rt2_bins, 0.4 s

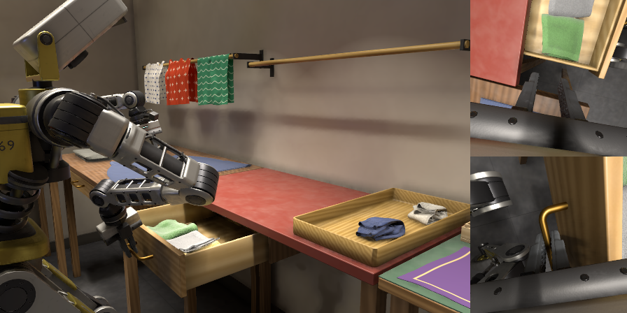R 231 10 662, 34 12 -93, 94 -5 34, 10. L 416 209 892, 15 -22 -96, -98 7 -17, 30. Base. Camera -186 -989 1130, 62 76 -18, 77 -64 -2

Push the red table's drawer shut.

0 136 127 128 128 121 129 239 128 128 128 128 128 128 184 128 128 128
